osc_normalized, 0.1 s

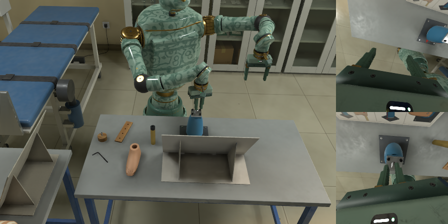R 502 -30 937, -1 0 -100, -15 -99 0, 16. L 541 261 1063, 1 0 -100, -43 -90 0, 85. Base. Camera 1544 -666 1868, -71 32 -62, 40 92 1

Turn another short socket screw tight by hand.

[0.016, 0.008, -0.010, 0.003, -0.003, 0.266, 0.70, 0.000, 0.000, 0.000, 0.000, 0.000, 0.000, -0.54, 0.000, 0.000, 0.000]
